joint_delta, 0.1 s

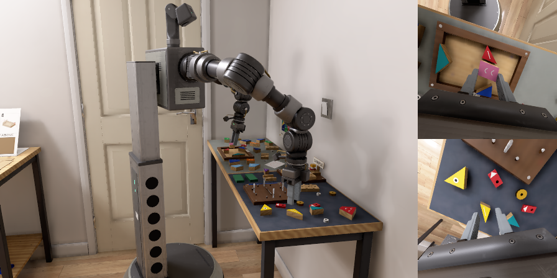R joints 84 97 -122 90 -52 1 -32, 227 -692 63, -1 1 -100, 91 42 0, 36. L joints 84 7 -115 92 -69 4 -18, 430 82 69, -20 5 -98, 24 97 0, 40. Torso joints 840. Base. Camera -476 -1504 527, 41 88 -23, 90 -43 -1

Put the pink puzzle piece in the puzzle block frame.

R487488480486535505509500 L500500500501500500501494 B500500500
